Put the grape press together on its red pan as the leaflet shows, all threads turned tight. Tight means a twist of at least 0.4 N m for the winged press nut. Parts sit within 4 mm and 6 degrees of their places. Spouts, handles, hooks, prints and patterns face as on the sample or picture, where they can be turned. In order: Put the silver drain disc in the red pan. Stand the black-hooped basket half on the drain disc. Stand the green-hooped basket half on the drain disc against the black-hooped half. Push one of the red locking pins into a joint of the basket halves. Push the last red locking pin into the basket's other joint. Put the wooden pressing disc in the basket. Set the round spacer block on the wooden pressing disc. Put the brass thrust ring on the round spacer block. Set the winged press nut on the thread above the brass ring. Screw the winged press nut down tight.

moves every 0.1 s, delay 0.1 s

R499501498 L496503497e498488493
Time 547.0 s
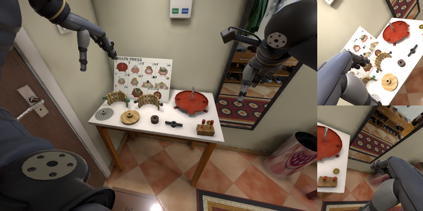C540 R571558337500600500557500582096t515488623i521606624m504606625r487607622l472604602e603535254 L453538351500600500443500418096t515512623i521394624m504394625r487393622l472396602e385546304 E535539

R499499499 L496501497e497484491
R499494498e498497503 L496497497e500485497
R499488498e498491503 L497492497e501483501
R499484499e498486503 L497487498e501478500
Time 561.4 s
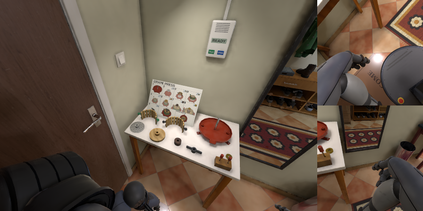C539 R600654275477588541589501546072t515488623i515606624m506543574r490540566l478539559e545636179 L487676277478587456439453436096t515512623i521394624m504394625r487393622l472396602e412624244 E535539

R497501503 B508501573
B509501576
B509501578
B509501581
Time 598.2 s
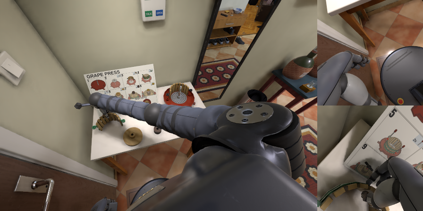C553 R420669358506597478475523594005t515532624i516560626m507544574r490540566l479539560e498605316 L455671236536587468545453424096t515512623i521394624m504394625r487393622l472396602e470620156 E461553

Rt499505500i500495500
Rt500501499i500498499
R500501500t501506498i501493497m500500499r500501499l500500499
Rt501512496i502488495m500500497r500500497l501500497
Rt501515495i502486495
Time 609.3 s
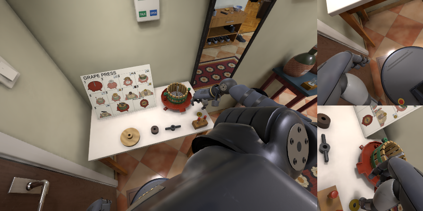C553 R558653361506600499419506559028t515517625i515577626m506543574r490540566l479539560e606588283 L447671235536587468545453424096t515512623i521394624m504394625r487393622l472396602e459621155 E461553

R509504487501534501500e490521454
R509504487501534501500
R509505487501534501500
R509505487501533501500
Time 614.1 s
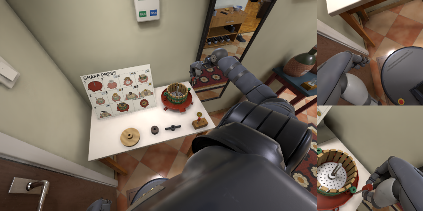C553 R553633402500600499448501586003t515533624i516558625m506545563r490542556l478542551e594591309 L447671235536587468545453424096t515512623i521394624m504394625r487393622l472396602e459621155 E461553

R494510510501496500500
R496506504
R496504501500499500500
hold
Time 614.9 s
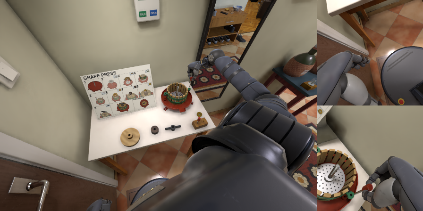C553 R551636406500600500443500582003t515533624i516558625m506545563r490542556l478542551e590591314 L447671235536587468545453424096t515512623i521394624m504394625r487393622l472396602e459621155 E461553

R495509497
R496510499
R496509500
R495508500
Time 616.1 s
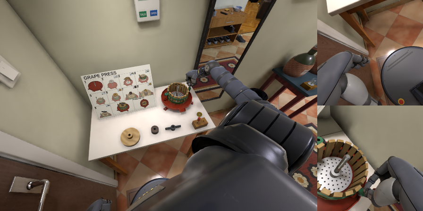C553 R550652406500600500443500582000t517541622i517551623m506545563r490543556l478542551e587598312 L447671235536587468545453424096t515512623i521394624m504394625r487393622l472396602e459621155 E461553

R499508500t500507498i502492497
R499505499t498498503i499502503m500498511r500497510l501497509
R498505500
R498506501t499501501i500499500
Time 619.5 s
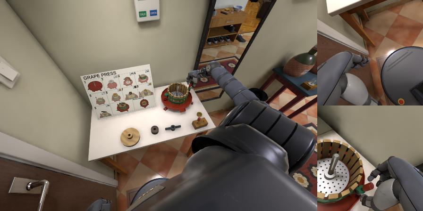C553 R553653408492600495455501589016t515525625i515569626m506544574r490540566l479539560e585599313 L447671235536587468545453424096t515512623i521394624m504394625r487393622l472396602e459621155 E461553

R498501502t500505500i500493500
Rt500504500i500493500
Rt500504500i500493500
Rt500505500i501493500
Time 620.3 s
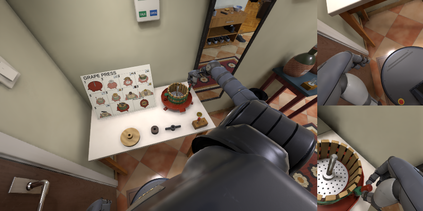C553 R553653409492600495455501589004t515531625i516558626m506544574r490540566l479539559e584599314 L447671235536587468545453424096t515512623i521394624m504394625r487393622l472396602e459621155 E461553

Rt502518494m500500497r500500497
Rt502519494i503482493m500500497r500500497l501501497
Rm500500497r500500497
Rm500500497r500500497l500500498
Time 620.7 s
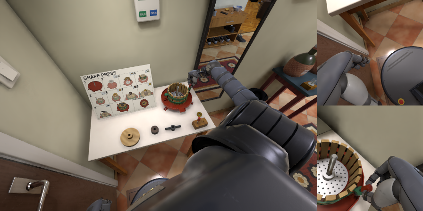C553 R553653409492600495455501589003t515532624i516557626m506544569r490540561l479540555e584599314 L447671235536587468545453424096t515512623i521394624m504394625r487393622l472396602e459621155 E461553

Rt502518494m500500497r500501497l500500498
hold
Rm500500497r500501498l500501498
hold
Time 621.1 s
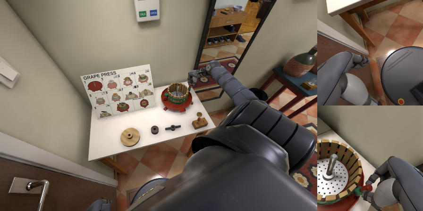C553 R553653409492600495455501589003t515532624i516557626m507544566r490541558l479540553e584599314 L447671235536587468545453424096t515512623i521394624m504394625r487393622l472396602e459621155 E461553

Rm500500497r500501498
R497500498500500499500
R496499497502500497500m500501498r499501499l500501499e508496495
R495499496505500495500
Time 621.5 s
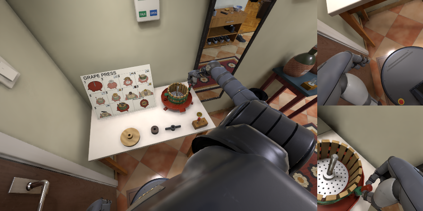C553 R553653408493600495455501589003t515532624i516557626m507544563r490542557l479541552e584599313 L447671235536587468545453424096t515512623i521394624m504394625r487393622l472396602e459621155 E461553

R494500495507500493500
R494501496506500494500
R495502498503500497500
R496503499
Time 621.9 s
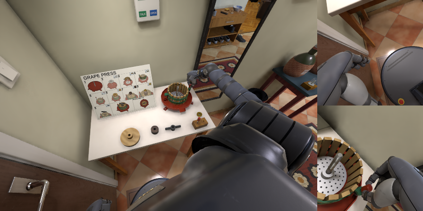C553 R552653408501600505455497589004t515532624i516557626m507545562r490542556l478542551e587599310 L447671235536587468545453424096t515512623i521394624m504394625r487393622l472396602e459621155 E461553

R497505499
R497505499
hold
hold
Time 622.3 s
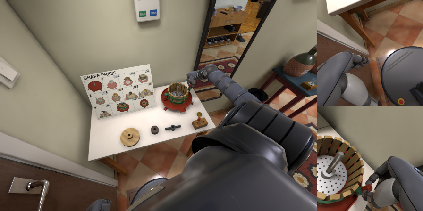C553 R552654407501600505455496589004t515532624i516557626m507545562r490542556l478542551e587600310 L447671235536587468545453424096t515512623i521394624m504394625r487393622l472396602e459621155 E461553

R497503499
R496505499
R495505498
R494504498
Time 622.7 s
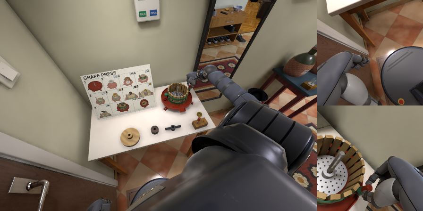C553 R552655407501600505455496589004t515532624i516557626m507545562r490542556l478542551e586600310 L447671235536587468545453424096t515512623i521394624m504394625r487393622l472396602e459621155 E461553

R494503498
R494503498
R496503498
R497504499
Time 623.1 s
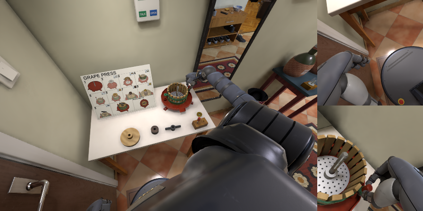C553 R551656407501600505455496589004t515532624i516557626m507545562r490542556l478542551e586601309 L447671235536587468545453424096t515512623i521394624m504394625r487393622l472396602e459621155 E461553

hold
hold
R497502499t502514496i502487496r500501500
R497501499t501505499i501496499
Rt500499500i500501500r500499500
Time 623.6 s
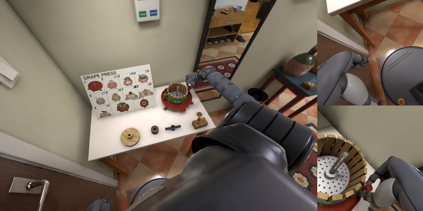C553 R551656407501600505455496589004t515532624i516557626m507545562r490542556l478542551e586601309 L447671235536587468545453424096t515512623i521394624m504394625r487393622l472396602e459621155 E461553

R498500500t500498500i500502500r500499500
R498497500t500497500i499503500
R497492499t500496500i499504500
R497484497500502500500t500490499i499512499m500499505r500500503l500500503
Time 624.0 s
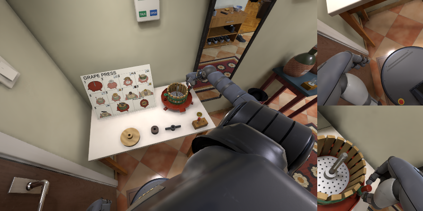C553 R551654406501600505455496589009t515529625i515560626m507545562r490542556l478542551e586601309 L447671235536587468545453424096t515512623i521394624m504394625r487393622l472396602e459621155 E461553

R498479492500504500500t501487499i500516499m500499504r500499504l500499503
R500483477499507500500t501491500m500499507r500499507l501498506
R502491461498510500500t500496500m500500506l501499503
R503497452498511500500m500500506r500500504l500500503
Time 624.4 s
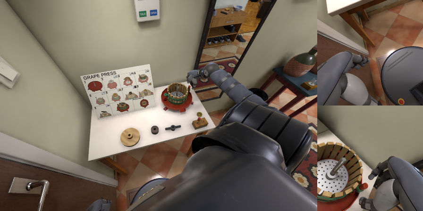C553 R552646399501600505463496593028t515517624i515576625m507544569r490540562l478540556e591599305 L447671235536587468545453424096t515512623i521394624m504394625r487393622l472396602e459621155 E461553

R504499450498511500500l500500502
R504500450498511500500m500500502r500500502
R504502450498511500500
R504505450498511500500l501500501
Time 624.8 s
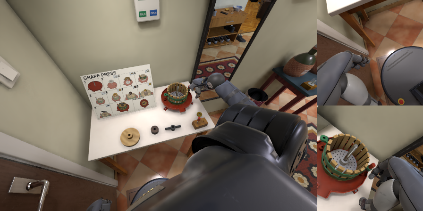C553 R554645378501600503479497598029t515516624i515577625m507544574r490540565l478540558e595604287 L447671235536587468545453424096t515512623i521394624m504394625r487393622l472396602e459621155 E461553

R504508450498511500500
R503512452498512500500l500499501
R503515455498511500500
R501518463498509500500
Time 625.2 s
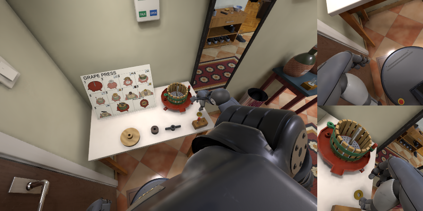C553 R557648357500600502497498600029t515516624i515577625m507544574r490540566l479539560e593609265 L447671235536587468545453424096t515512623i521394624m504394625r487393622l472396602e459621155 E461553

R500518473498507500500
R499515483499505500500
R498512490499503500500
hold
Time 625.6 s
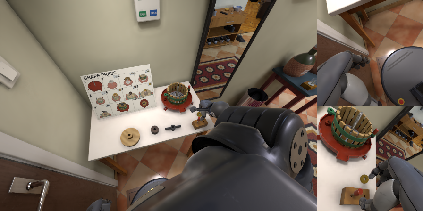C553 R558654347500600501507499600029t515516624i515577625m507544574r490540566l478539560e587612250 L447671235536587468545453424096t515512623i521394624m504394625r487393622l472396602e459621155 E461553

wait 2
R497502500
hold
R497503500
hold
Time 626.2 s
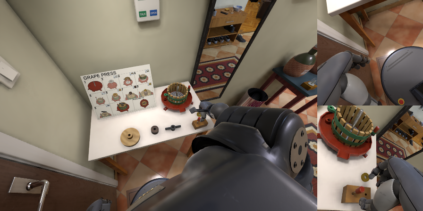C553 R559655346500600500507500600029t515516624i515577625m507544574r490540566l478539560e586612249 L447671235536587468545453424096t515512623i521394624m504394625r487393622l472396602e459621155 E461553

hold
hold
R497506500t500505500i500496500
R496511500
R496517500i500496500
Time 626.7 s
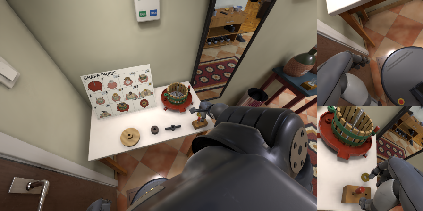C553 R559655346500600500507500600027t515518624i515576625m507544574r490540566l478539560e586612248 L447671235536587468545453424096t515512623i521394624m504394625r487393622l472396602e459621155 E461553

R497520500t500504500i500496500
R497518500i500496500
R497513500t500503500i500496500
R497507499t500503500i500496500
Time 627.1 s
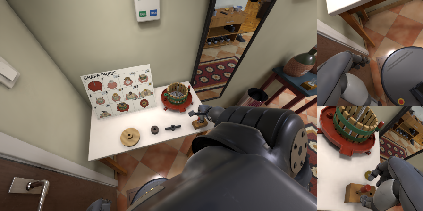C553 R558662346500600500507500600019t515523624i515571625m507544574r490540566l478539560e584614247 L447671235536587468545453424096t515512623i521394624m504394625r487393622l472396602e459621155 E461553

Rt500504500i500496500
Rt500504500i500496500
Rt500504500i500496500
Rt500504500i500496500
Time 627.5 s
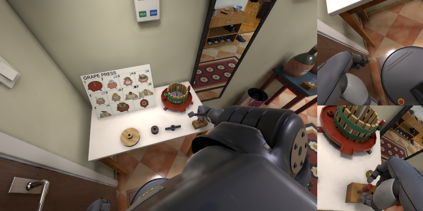C553 R558663346500600500507500600013t515527624i516566625m507544574r490540566l478539560e583614247 L447671235536587468545453424096t515512623i521394624m504394625r487393622l472396602e459621155 E461553

Rt500504500i500496500
Rt500504500i500496500
Rt500504500i500496500
Rt500504500i501495500
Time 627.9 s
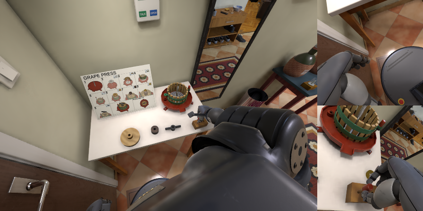C553 R558663346500600500507500600006t515532624i516561625m507544574r490540566l478539560e583614247 L447671235536587468545453424096t515512623i521394624m504394625r487393622l472396602e459621155 E461553

Rt500504499i501495499l501500499
Rt501510496i502490496m500500497r500500497l501501497
R498498500t501515495i502486494
R497493500t501515495m500500497r500500497l501500497
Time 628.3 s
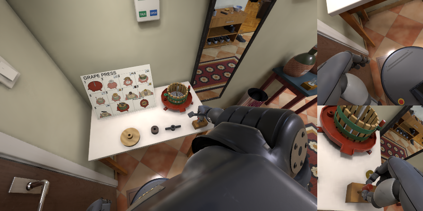C553 R558663346500600500507500600003t515533624i516559625m507544573r490540565l479539559e583614247 L447671235536587468545453424096t515512623i521394624m504394625r487393622l472396602e459621155 E461553

R497485500t501515495i502486495m500500497r500500497l501500498
R497477500t502516495m500500497l500500498
R496469501500498500500i503485495m500500497r500500497l500500498
R493464503500497500500i503485494m500500497l500500498e525480510
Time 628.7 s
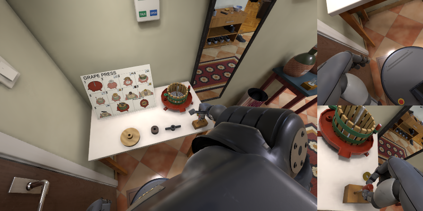C553 R558656346500600500508500600003t515534624i516559625m507544569r490540561l479540555e585613248 L447671235536587468545453424096t515512623i521394624m504394625r487393622l472396602e459621155 E461553

R483466513499495499500m500500497r500501497l500501498
R472472524499494499500i502484494m500500497l500501498
R464478532499494500500m500500497r500501498l500501498
R462481534499494500500
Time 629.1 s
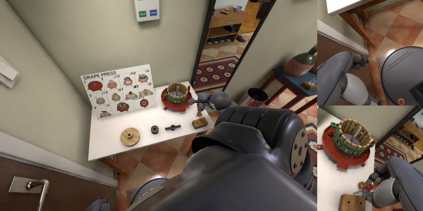C553 R553641352500600500501500600002t515534624i517559625m507544565r490541558l479540553e591610262 L447671235536587468545453424096t515512623i521394624m504394625r487393622l472396602e459621156 E461553

R462483534499494500500
R462484534500495500500m500501499r500501499l500501499
R461485534500495500500
R460486534500494501500
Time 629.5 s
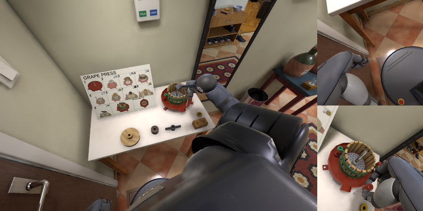C553 R538633366500600500493500600003t515534624i517559625m507545563r490541557l478541551e589610288 L447671235536587468545453424096t515512623i521394624m504394625r487393622l472396602e459621155 E461553

R459489535500494501500r499501499
R459494535500494501500
R460501534500493501500
R463509532500493501500
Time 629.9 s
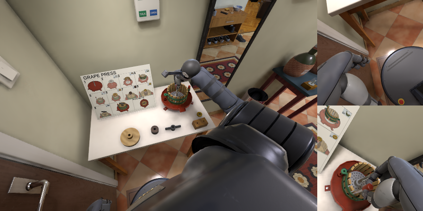C553 R523627381500600500485500599003t515534624i517559625m507545562r490543556l478542551e580607309 L447671235536587468545453424096t515512623i521394624m504394625r487393622l472396602e459621155 E461553

R470517526500495501500
R478522518500496501500
R486520510500497501500
R492515505501498500500
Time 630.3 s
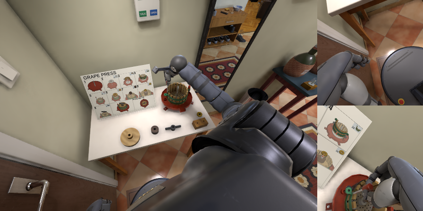C553 R511632392500600499477501597003t515534624i517559625m507545562r490543556l478542551e569608318 L447671235536587468545453424096t515512623i521394624m504394625r487393622l472396602e459621155 E461553

Rt503516494
hold
hold
R497506500501500500500
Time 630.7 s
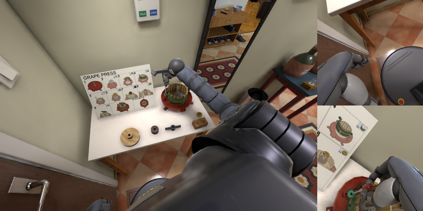C553 R509636394500600500475500597003t516534624i517559625m507545562r490543556l478542551e567609318 L447671235536587468545453424096t515512623i521394624m504394625r487393622l472396602e459621155 E461553

R497509499502500501500
R498511499
R498510500501500500500
R498510501
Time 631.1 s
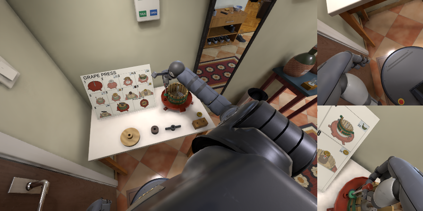C553 R509638393499600503475497597003t516534624i517559625m507545562r490543556l478542551e568611316 L447671235536587468545453424096t515512623i521394624m504394625r487393622l472396602e459621155 E461553

R497508503
R497505504
R496503505
R496503504
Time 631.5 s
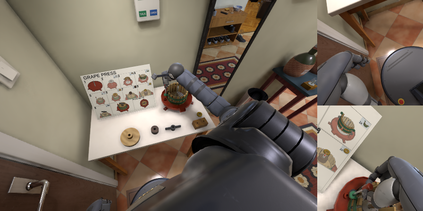C553 R509640394499600503475497597003t516534624i517559625m507545562r490543556l478542551e567611315 L447671235536587468545453424096t515512623i521394624m504394625r487393622l472396602e459621155 E461553

R497503504
hold
hold
hold
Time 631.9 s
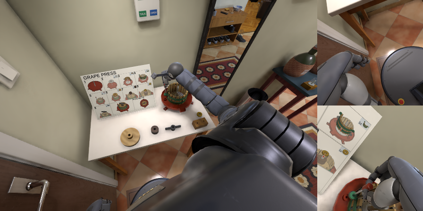C553 R509641396499600503475497597003t516534624i517559625m507545562r490543556l478542551e566611316 L447671235536587468545453424096t515512623i521394624m504394625r487393622l472396602e459621155 E461553

R498502500501500500500
R498503501502500501500
R498506501
R498510500
R498514499500500500500
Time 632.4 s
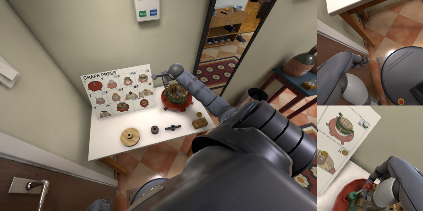C553 R509642396498600505475495597003t516534624i517559625m507545562r490543556l478542551e567612315 L447671235536587468545453424096t515512623i521394624m504394625r487393622l472396602e459621155 E461553

R498517499e516497490
R498519499
R499519499
R499516499
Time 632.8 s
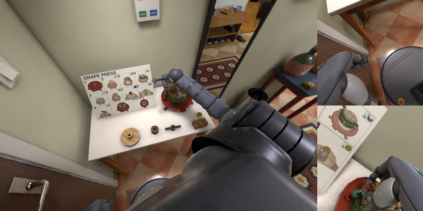C553 R509648396498600505475494597003t516534624i517559625m507545562r490543556l478542551e567614312 L447671235536587468545453424096t515512623i521394624m504394625r487393622l472396602e459621155 E461553

R498511500
R498506500t502515495
hold
hold
